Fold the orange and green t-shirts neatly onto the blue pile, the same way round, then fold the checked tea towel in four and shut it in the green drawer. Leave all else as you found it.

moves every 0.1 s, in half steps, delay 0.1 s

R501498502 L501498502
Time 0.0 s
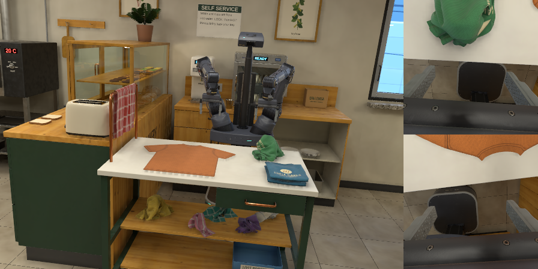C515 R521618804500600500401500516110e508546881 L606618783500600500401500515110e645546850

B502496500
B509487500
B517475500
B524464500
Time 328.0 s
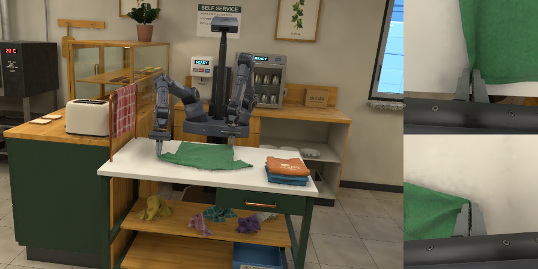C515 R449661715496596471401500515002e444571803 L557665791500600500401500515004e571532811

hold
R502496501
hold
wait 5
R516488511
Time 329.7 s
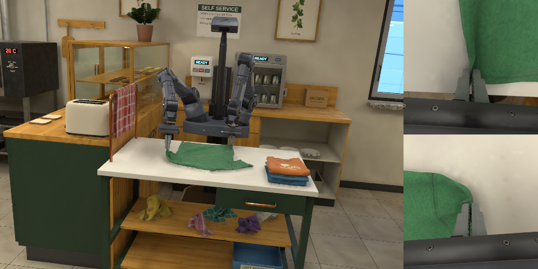C515 R462650717496596471401500513002e449562805 L557665791500600500401500515004e571532811

R542470500500498500500
R544470500500496500500
R544470500
R544470500500498500500
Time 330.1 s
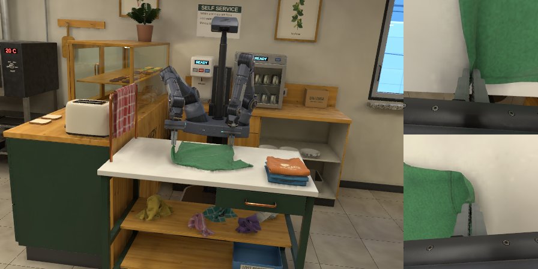C515 R470644716497596471401500511002e453559805 L557665791500600500401500515004e571532811

R542472500500498500500
R542476500500498500500
R542484500500498500500e515502492
R541488501500498500500
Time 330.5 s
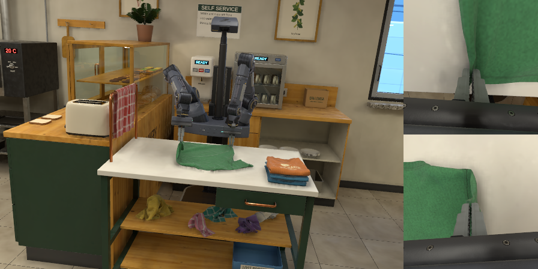C515 R481638716497596471400500510002e459557804 L557665791500600500401500515004e571532811

R544488500500498500500
R544486500500496500500
R544488500
R542498500500498500500
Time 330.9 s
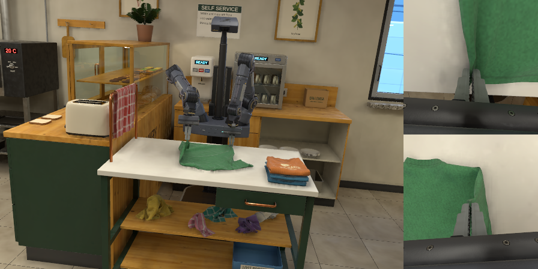C515 R489636715498596471400500508002e462557802 L557665791500600500401500515004e571532811

R542508500
R542512500500498500500
R542510500498496499500
R542510500
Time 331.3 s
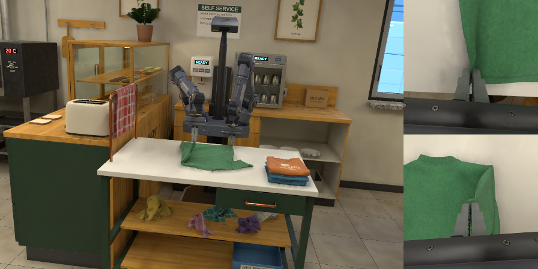C515 R498638715498596471400500506002e467558800 L557665791500600500401500515004e571532811

R544512500500498500500
R541518501500498500500
R539524501500498500500
R537526500500498500500
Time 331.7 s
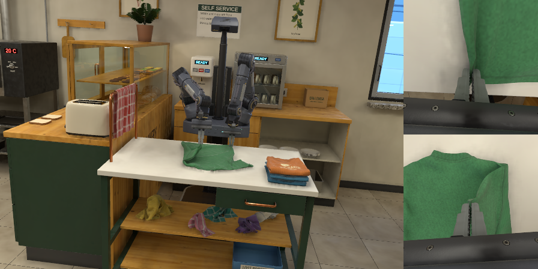C515 R508642714499596471400500504002e474560797 L557665791500600500401500515004e571532811

R537528500500498500500
R537526500498498499500
R537526500498496499500
R535528500
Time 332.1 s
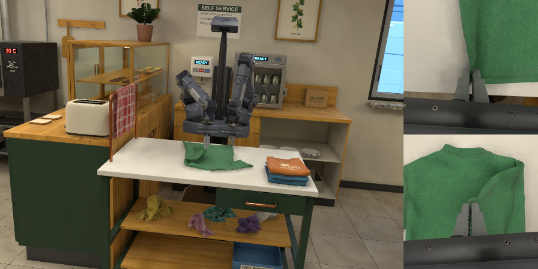C515 R515648714499596471400500503002e478563795 L557665791500600500401500515004e571532811

R530530498500498500500e519530485
R529530500500498500500e515532485
R527528500500498500500e520528489
R529530500500498500500
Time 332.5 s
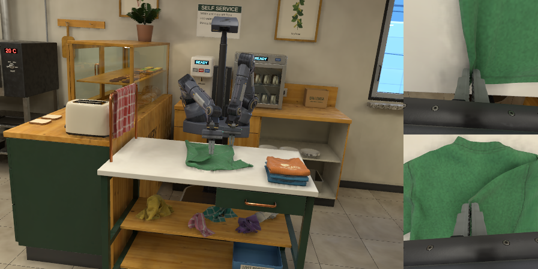C515 R522655713500596471400500501002e482569792 L557665791500600500401500515004e571532811

R527528500500498500500
R516516501
hold
hold
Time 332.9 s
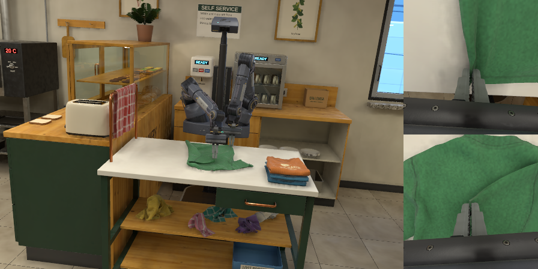C515 R527660713500596471400500500002e487573790 L557665791500600500401500515004e571532811

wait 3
R499500502
R498500501
hold
hold
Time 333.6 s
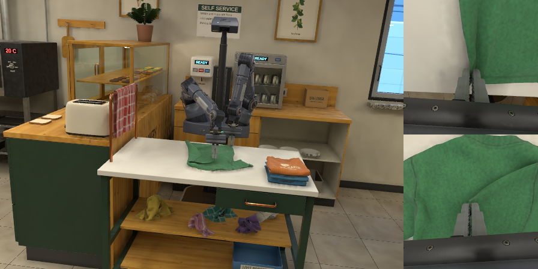C515 R526660713500596471400500500002e487573790 L557665791500600501401500515004e571532811

hold
R501506502
R501512502500500500506
R501508502
R499502502498500499510
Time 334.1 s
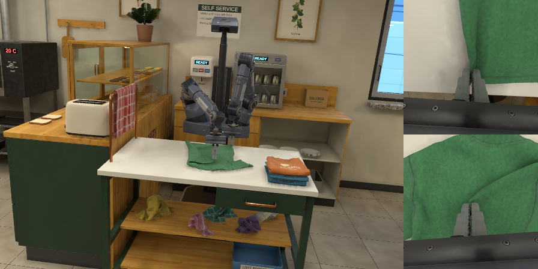C515 R526662713500596471400500500002e487574790 L557665791500600501401500515004e571532811

hold
R499498502
hold
R501498502500500500507
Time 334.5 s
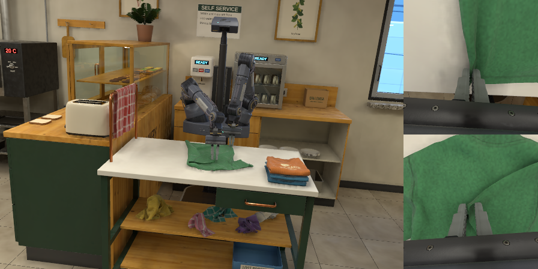C515 R526662713500596470400500500012e487574790 L557665791500600500401500515004e571532811

hold
R499498502500500500506
hold
R502498501
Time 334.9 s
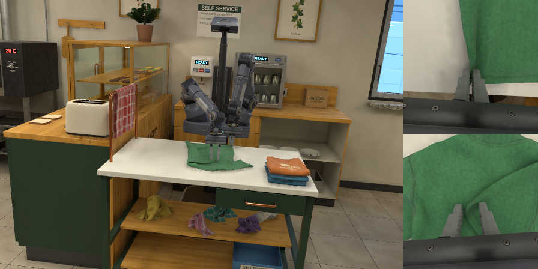C515 R527662713500596470400500500025e487574790 L557665791500600500401500515004e571532811

R510500501
R520500502
R527500501
R525498501
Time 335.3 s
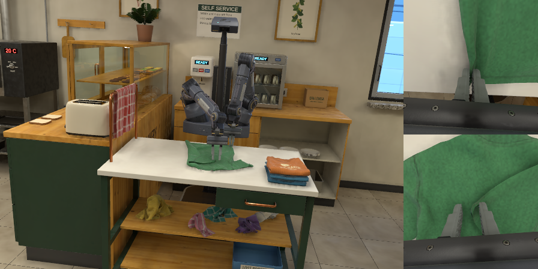C515 R530662712500596471400500500025e489575790 L557665791500600500401500515004e571532811

R513484506
R502466513
R496458515
R496458515 L499498502
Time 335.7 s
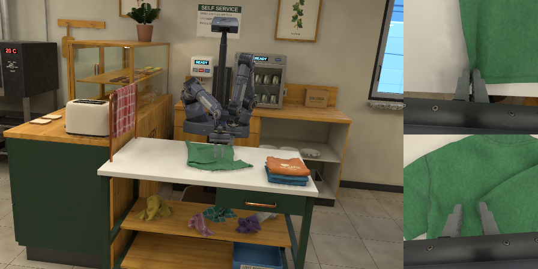C515 R532657714500595470400500500025e491573791 L557665791500600501401500515004e571532811

R496458513
R493462519502498501500
R477474545504498501500
R460486574508498500500e447452524
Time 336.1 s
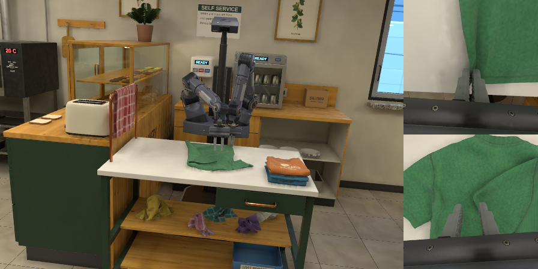C515 R531649718500596471400500499025e488566793 L557665791500600501401500515004e571532811

R450492586510496501500
R450494588510496501503
R452494586510496501500
R450494586510496501500
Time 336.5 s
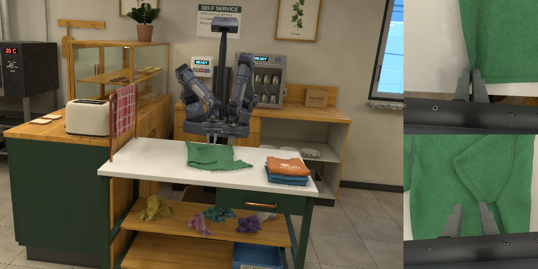C515 R521648736500597477400500497025e477554800 L557665791500600501401500515004e571532811

R450494588512496501500
R450494588512496501500
R452492586510496501500e453470541
R453492584510496501500
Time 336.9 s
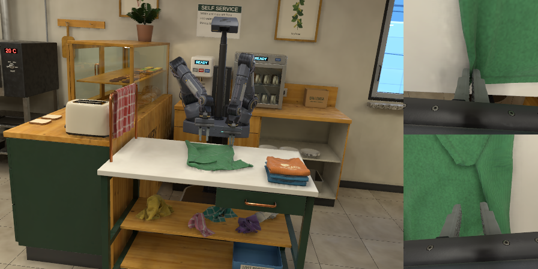C515 R510647755500599485400499494028e467545810 L557665791500600501401500515004e571532811

R452494586510496501500
R452494586510496501500
R452494588512496501500
R450494586512496501500
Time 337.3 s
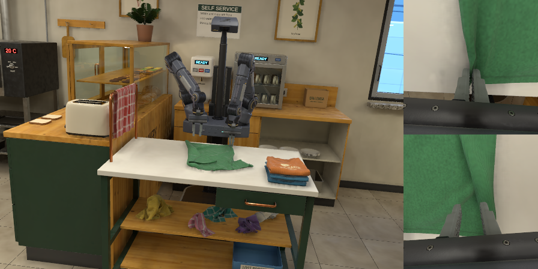C515 R500645773500600492400500491028e458538821 L557665791500600501401500515004e571532811

R453494584510496501500
R456496581510496501500
R472512563
R489530545
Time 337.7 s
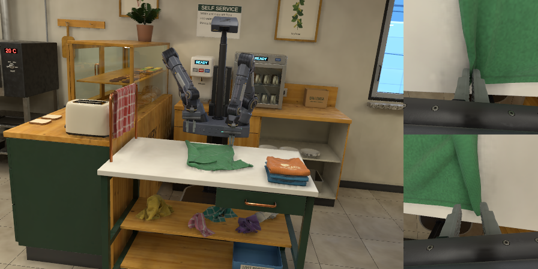C515 R490645791500600499401500488028e453533833 L557665791500600500401500515004e571532811

R499538533
R500536529
R499520518
R500506508
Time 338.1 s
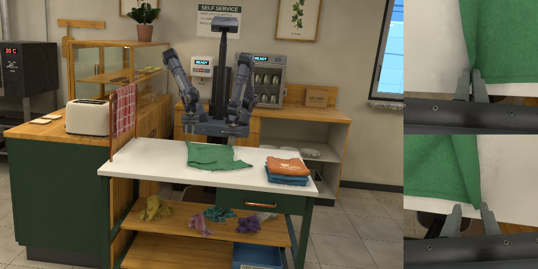C515 R489653798500600500401500488028e453533832 L557665791500600501401500515004e571532811

hold
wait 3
R502500501
hold
hold
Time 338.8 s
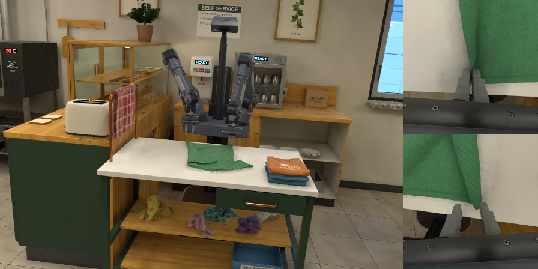C515 R489653798500600500401500488028e453534832 L557665791500600500401500515004e571532811

hold
R498512499e493512488
R497524497
R497528497
R499526498
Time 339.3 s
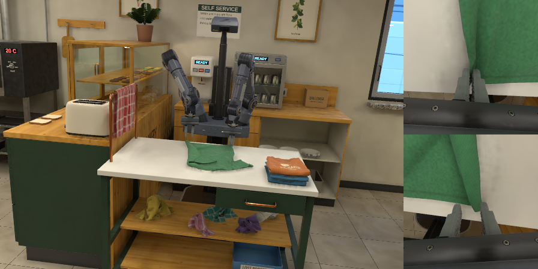C515 R489656798500600500401500488028e452536829 L557665791500600500401500515004e571532811

R500522500
R500516500
R499514502
R499514502
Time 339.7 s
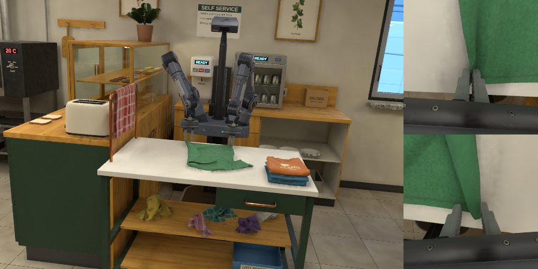C515 R488661797500600500401500488028e453538825 L557665791500600500401500515004e571532811

R501514502
R501514502
hold
R502502501
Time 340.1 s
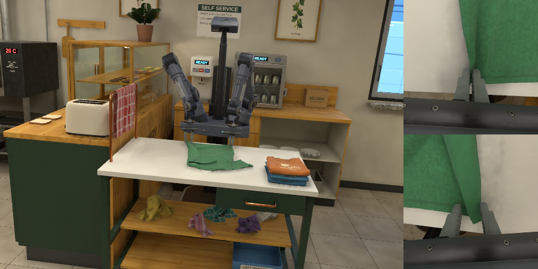C515 R488664797500600500401500488028e454540822 L557665791500600500401500515004e571532811

hold
R499500502500500500497
R499498502
R499498502500500500493
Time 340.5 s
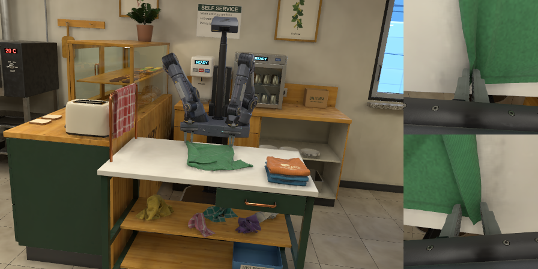C515 R488665797500600500401500488028e454540821 L557665791500600500401500515004e571532811

hold
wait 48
R500500500500500500495
hold
R499498502500500500495
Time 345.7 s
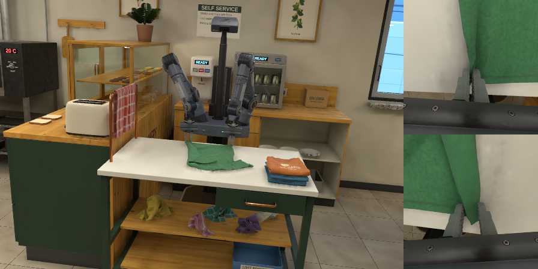C515 R488665797500600500401500488021e453540821 L557665791500600500401500515004e571532811

R499498502
hold
hold
R499500502500500500495
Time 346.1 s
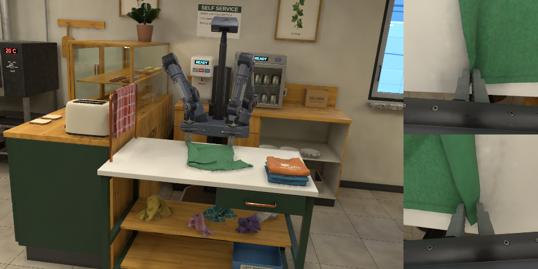C515 R488665797500600500401500488016e453540822 L557665791500600500401500515004e571532811

hold
hold
hold
R501498502500500500497
R499498502
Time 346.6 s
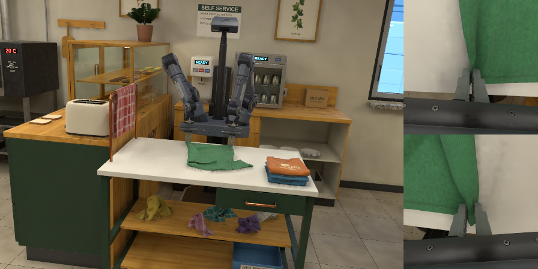C515 R488665797500600500401500488011e453540822 L557665791500600500401500515004e571532811

hold
hold
R502498501498500499497
R500498500
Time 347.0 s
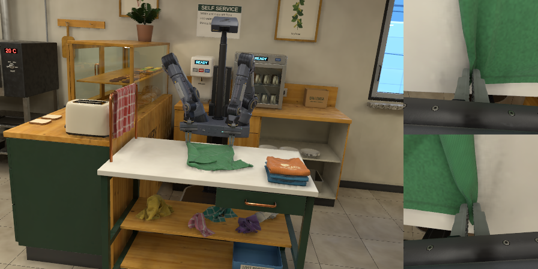C515 R488665797500600500401500488003e453540822 L557665791500600500401500515004e571532811

R499500502500500500504
R499500502
hold
hold
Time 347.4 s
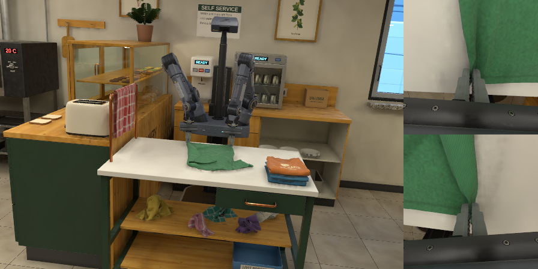C515 R488665797501600500401501488003e453540822 L557665791500600500401500515004e571532811

R501498502499500502495
R499498502
R500498500500500500500
R500500500
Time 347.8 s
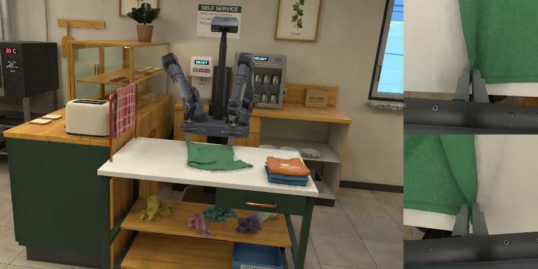C515 R487665797500600500401500487005e453540822 L557665791500600500401500515004e571532811

hold
hold
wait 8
L495492503
L491482504498498499500
